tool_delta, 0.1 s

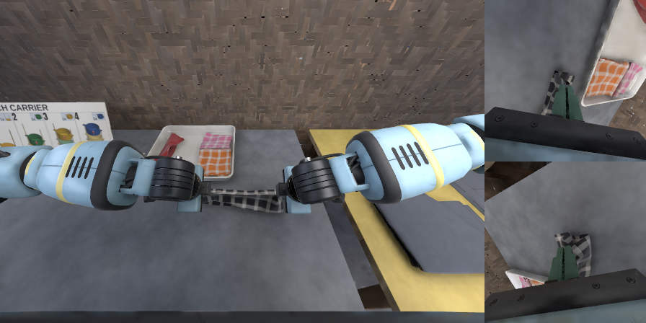R 131 422 273, 0 89 45, 0 45 -89, 1. L -125 421 276, 0 89 46, -1 -46 89, 2. Base. Head 0 46. Camera 1304, 0 72 70, 100 0 0

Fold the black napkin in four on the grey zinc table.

R500514504506500500499 L500486504494501500498 B500500500
